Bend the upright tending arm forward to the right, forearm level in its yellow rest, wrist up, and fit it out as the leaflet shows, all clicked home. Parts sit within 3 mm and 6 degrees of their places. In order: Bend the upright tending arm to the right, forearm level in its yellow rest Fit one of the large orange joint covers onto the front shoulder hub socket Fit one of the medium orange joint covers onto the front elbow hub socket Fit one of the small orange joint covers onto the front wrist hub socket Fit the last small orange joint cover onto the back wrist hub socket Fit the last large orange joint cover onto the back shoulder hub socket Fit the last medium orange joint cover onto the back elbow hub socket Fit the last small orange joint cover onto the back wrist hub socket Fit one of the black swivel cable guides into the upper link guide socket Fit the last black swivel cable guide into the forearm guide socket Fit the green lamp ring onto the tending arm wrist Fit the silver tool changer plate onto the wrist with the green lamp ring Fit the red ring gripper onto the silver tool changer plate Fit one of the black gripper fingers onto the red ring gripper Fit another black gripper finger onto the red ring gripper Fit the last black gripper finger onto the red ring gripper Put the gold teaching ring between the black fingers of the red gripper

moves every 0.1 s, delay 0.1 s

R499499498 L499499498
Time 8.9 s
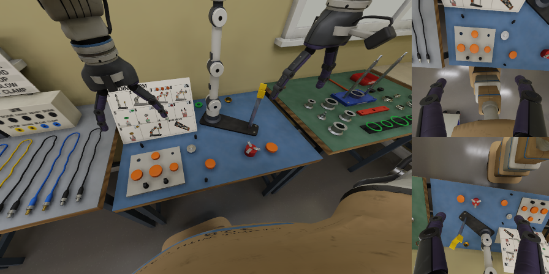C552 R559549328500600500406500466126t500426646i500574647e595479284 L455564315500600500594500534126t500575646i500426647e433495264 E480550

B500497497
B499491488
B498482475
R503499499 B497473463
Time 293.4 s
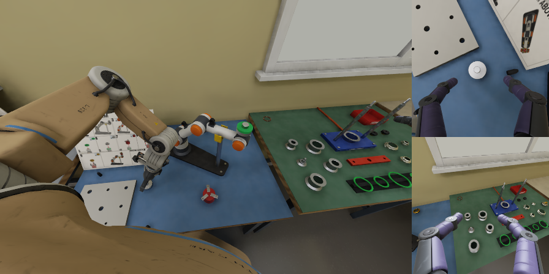C548 R631556311521551583597500476066t500458646i500541647e634516200 L432654322458591508521501598087t500552646i500448647e431549331 E524547

L489506498502493500500
hold
hold
hold
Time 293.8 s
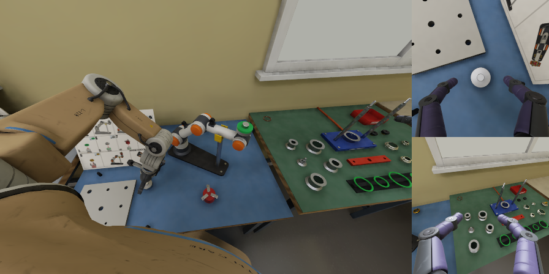C548 R631556311521551583597500476066t500458646i500541647e634516200 L430655321458590506514500599087t500552646i500448647e429551330 E524547

hold
hold
L501499499
hold
hold
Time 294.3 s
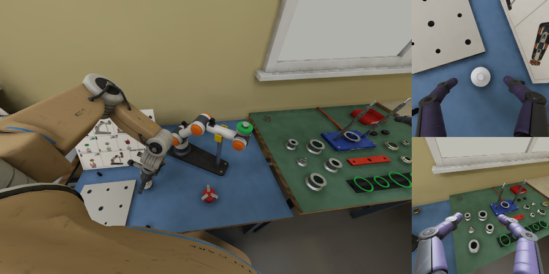C548 R631556311521551583597500476066t500458646i500541647e634516200 L430655321458590507515500599087t500552646i500448647e429551330 E524547

hold
L498504499t500489500i500512500
L497508499
L496510499
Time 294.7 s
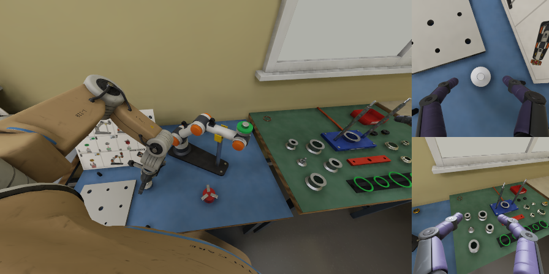C548 R631556311521551583597500476066t500458646i500541647e634516200 L430657321458590506515500599072t500545646i500456647e429553330 E524547

L496510499t500496500e495509498
L497509500500500499500t500504500i500504500e493511497
L497509499t500504500i500501500e494511497
L497509499t500499500i500503500e498510497
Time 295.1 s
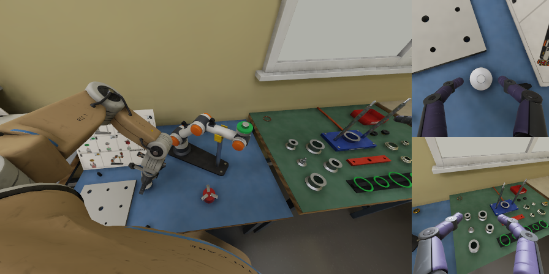C548 R631556311521551583597500476066t500458646i500541647e634516200 L429662321458591506515500599067t500544646i500461647e427557329 E524547

L498508500t500492499i500507499
L499506499t500499500i500501500
L499504499t500499500i500497500e498507498
L498503499i500495500e496508497
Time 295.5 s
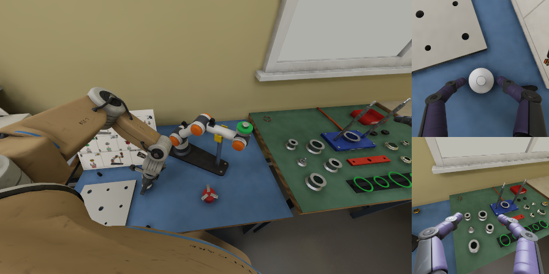C548 R631556311521551583597500476066t500458646i500541647e634516200 L428665321458591506515500599061t500541646i500463647e427560328 E524547

L498503500e496508497
hold
hold
hold
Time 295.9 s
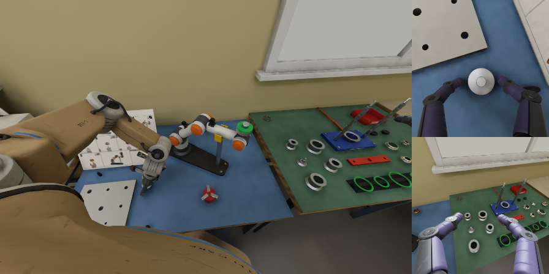C548 R631556311521551583597500476066t500458646i500541647e634516200 L428666321458591506515500599064t500541646i500460646e425562327 E524547

L499499499t500495500i500505500
hold
Lt500495500
Lt500495500i500505500
Lt500495500i500505500
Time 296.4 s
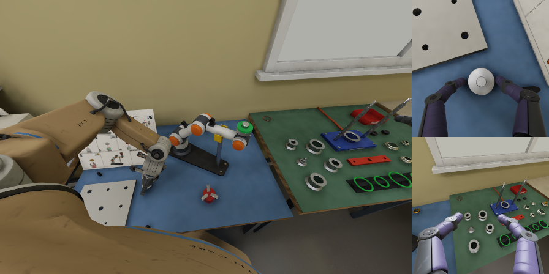C548 R631556311521551583597500476066t500458646i500541647e634516200 L428666321458591506515500599055t500536646i500464646e425562327 E524547

Lt500495500i500505500
Lt500501500i500505500
Li500501500
L499496499t500494499i500508499
L499492500t500486497i500516496
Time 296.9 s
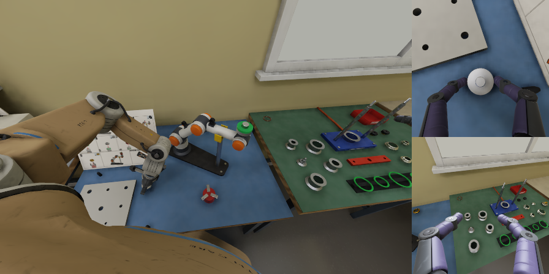C548 R631556311521551583597500476066t500458646i500541647e634516200 L428666321458591506515500599049t500534646i500469647e425562327 E524547

L500489500t500482495i500523493
L500487499t500484496
L501485500500501500500t500484496i500524493
L503483501501503501500
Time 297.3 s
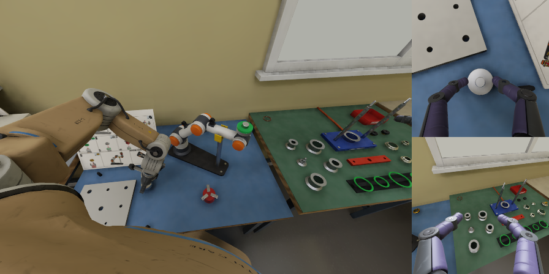C548 R631556311521551583597500476066t500458646i500541647e634516200 L428661321459591507515500599043t500530646i500470646e424558328 E524547

L508480503501506501500
L513476504502508501500e517483506
L518472505503511501500e531472508
L524467507503515502500e540467507
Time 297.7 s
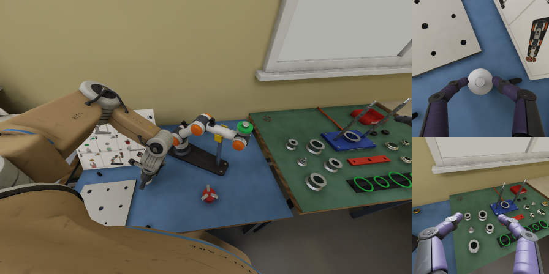C548 R631556311521551583597500476066t500458646i500541647e634516200 L433653323459590513525497597043t500530646i500470646e431551330 E524547

L528464507503517502500e544464503
L531463506503518502500e547462498
L532464506502518502500e543464493
L534465505502518502500e540462489
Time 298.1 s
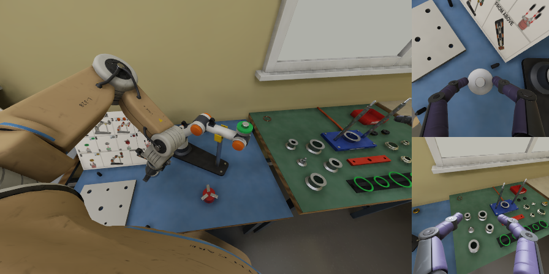C548 R631556311521551583597500476066t500458646i500541647e634516200 L445638327462588527549494587043t500530646i500470646e449535330 E524547

L535465504503518502500e539462485
L535464503503519502500e533464482
L535466502502519502500e528463479
L535467502502518502500e523465478
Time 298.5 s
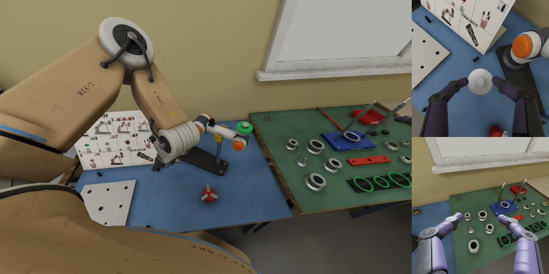C548 R631556311521551583597500476066t500458646i500541647e634516200 L460623329469586541571493570043t500530646i500470646e464518322 E524547

L536466502502518502500e515468480
L535468502502518501500e508474482
L535468502502519501500e506474481
L536468502502519501500e507470476
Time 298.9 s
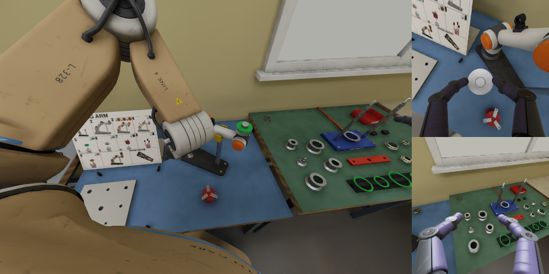C548 R630556311521551583597500476066t500458646i500541647e634516201 L477609330479584551588493548043t500530646i500470646e469505313 E524547

L535470501502518502500e505472477
L535470501501519502500e499478482
L535470501501519502500
L533471502501518502500
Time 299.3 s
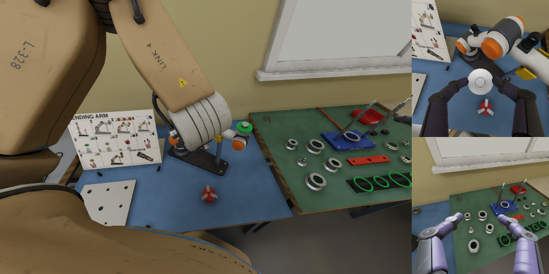C548 R630556311521551583597500476066t500458646i500541647e634516201 L493596331492582556598495521043t500530646i500470646e470495305 E524547

L533473502501518502500
L532474502500519502500
L532476502499519502500
L530477503499519502500
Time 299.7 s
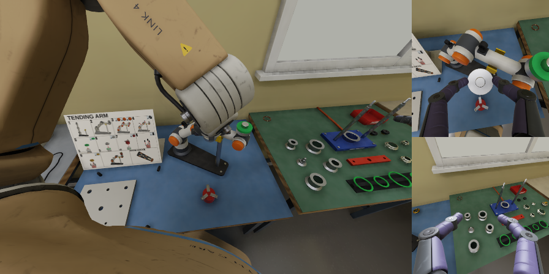C548 R630556311521551583597500476066t500458646i500541647e634516201 L508585333504582557600499494043t500530646i500470646e467490302 E524547

L529479504499519502500
L527481504498519502500
L526483504497519502500
L523485504497518502500
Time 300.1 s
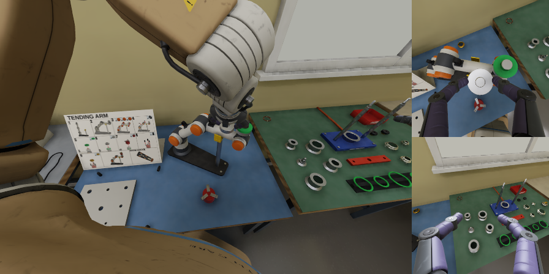C548 R630556311521551583597500476066t500458646i500541647e634516201 L522577334516584552594503466043t500530646i500470646e464489302 E524547

L521488505496518502500
L519491506495518502500
L517493507494518502500
L515495507493517502500
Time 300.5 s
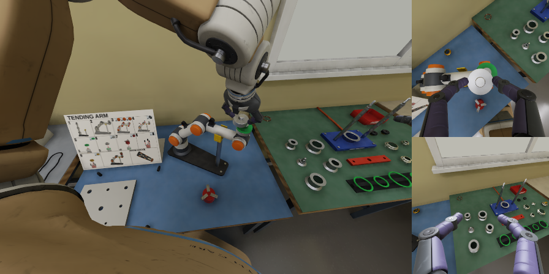C548 R630556311521551583597500476066t500458646i500541647e634516201 L531572337525588540582503443043t500530646i500470646e462491305 E524547

L510496505495513501500
L503497502
hold
hold
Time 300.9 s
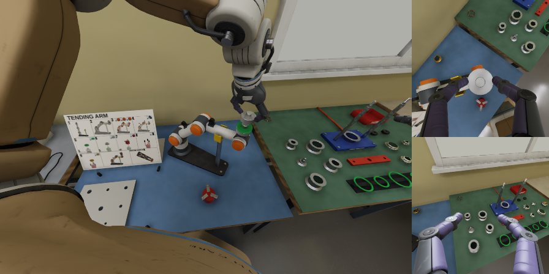C548 R630556311521551583597500476066t500458646i500541647e634516200 L535572338529591531572500431043t500530646i500470646e462492306 E524547

hold
hold
L497500500
hold
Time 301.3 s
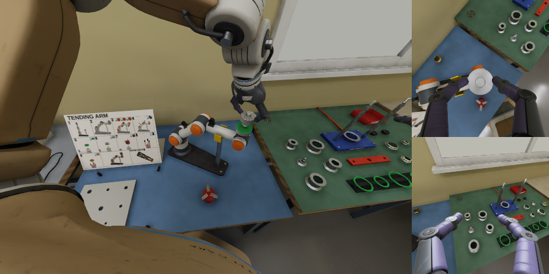C548 R630556311521551583597500476066t500458646i500541647e634516201 L535572338529590531572500431043t500530646i500470646e462492307 E524547

hold
hold
L498504499499500501500
L497509500498500501500
L498510501498500500500
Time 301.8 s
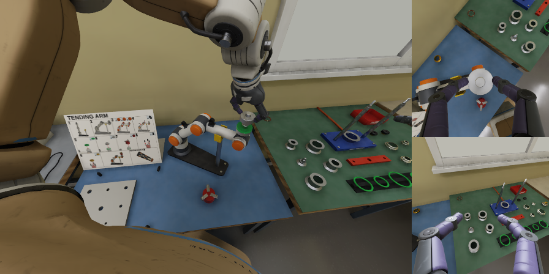C548 R630556311521551583597500476066t500458646i500541647e634516201 L535574338528591530572500431043t500530646i500470646e462493308 E524547

L498507501499500500500
L498505499
L498504498
L498502499
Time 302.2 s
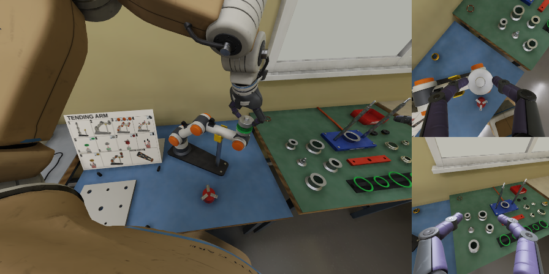C548 R630556311521551583597500476066t500458646i500541647e634516200 L535577338528592529572499431043t500530646i500470646e463495309 E524547

hold
hold
hold
hold
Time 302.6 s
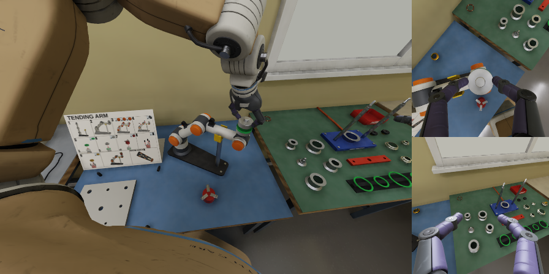C548 R630556311521551583597500476066t500458646i500541647e634516201 L535578339528592529572499431043t500530646i500470646e463495309 E524547

L498502499t500481495i500528491
L498506499t500477492i500534486
L498507499t500476492i500535486
L498505499t500475492i500536486
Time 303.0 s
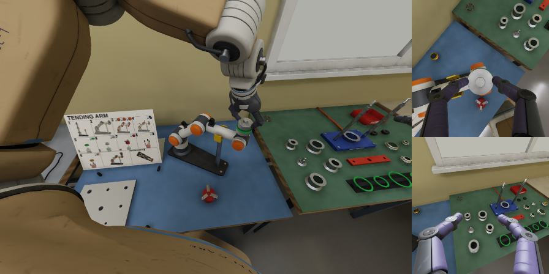C548 R630556311521551583597500476066t500458646i500541647e634516201 L535580339528591529572499431042t500530646i500471646e463496310 E524547

hold
L498502499
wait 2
L498499499
L498497499
L498497499
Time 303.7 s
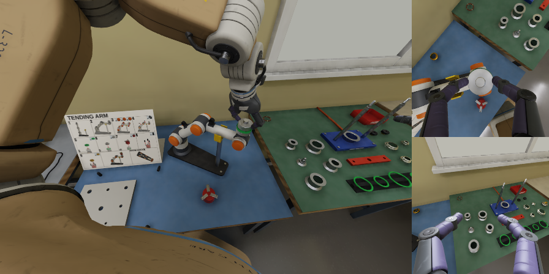C548 R630556311521551583597500476066t500458646i500541647e634516201 L535580339528592529572499431042t500530646i500471646e463496310 E524547

L498497499
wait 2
Lt500487497i500519495
Lt500501500i500501500
Lt500502500i500498500
Lt500504500i500496500
Lt500509500i500490500
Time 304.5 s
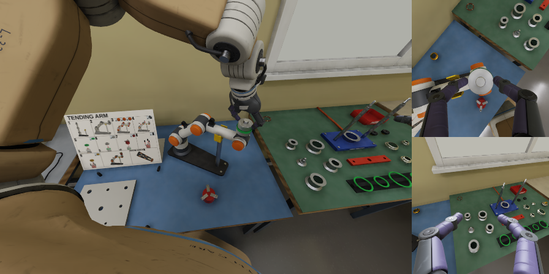C548 R630556311521551583597500476066t500458646i500541647e634516200 L535579339528592529572499431048t500533646i500468647e463496310 E524547

Lt500513500i500486500
Lt500510500i500489500
Lt500505500i500494500
hold
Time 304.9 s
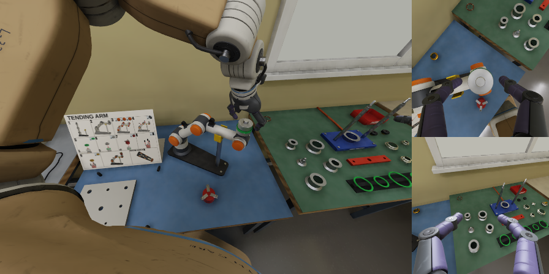C548 R630556311521551583597500476066t500458646i500541647e634516201 L535579339528592529572499431072t500545646i500456647e463496310 E524547

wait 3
L498496499
L497492498
L497489498
L497488498
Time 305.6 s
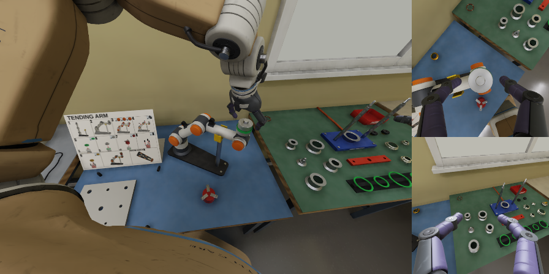C548 R630556311521551583597500476066t500458646i500541647e634516201 L535577338528592529572499431072t500545646i500456647e462495309 E524547

L497487498
L496487497
L494486495
L491485491500499501500
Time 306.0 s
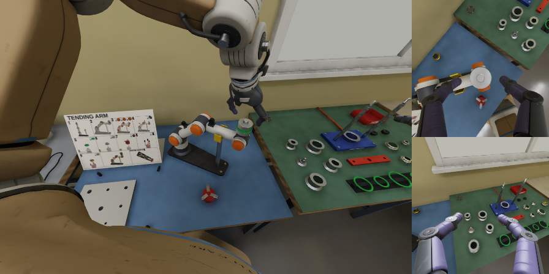C548 R630556311521551583597500476066t500458646i500541647e634516201 L533572337528591529572499431072t500545646i500456647e460492307 E524547

L487490485500499502500
L482500480499500502500
L479514477
L477527476499501501500
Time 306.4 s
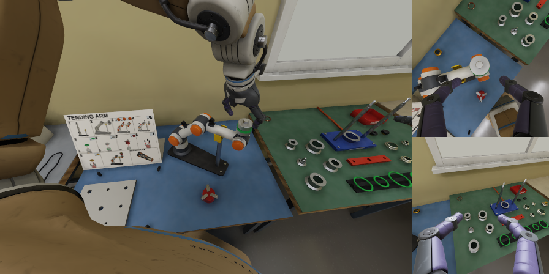C548 R630556311521551583597500476066t500458646i500541647e634516201 L527572330526592529573501431072t500545646i500456647e456489307 E524547

L479537477499502500500
L480542480499503500500
L480544483499503499500
L479547484500503498500e505521516
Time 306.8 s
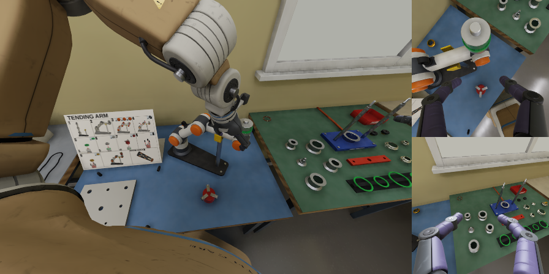C548 R631556311521551583597500476066t500458646i500541647e634516201 L519590321527592527570500429072t500545646i500456647e455496313 E524547

L479547485501504498500
L480546486501504499500
L480545487501504499500
L480546488502504499500
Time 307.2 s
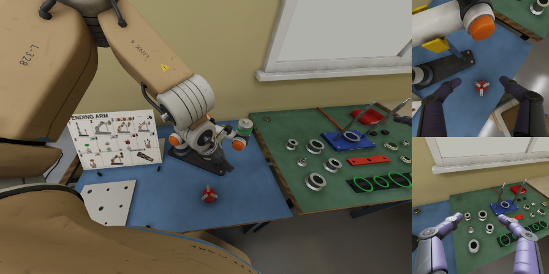C548 R631556311521551583597500476066t500458646i500541647e634516201 L511611315531591526566499425072t500545646i500456647e459508320 E524547

L480547488502503499500e508550518
L482547487502503499500e501560519
L484548487501503499500e492569519
L487549487501503500500e486571514
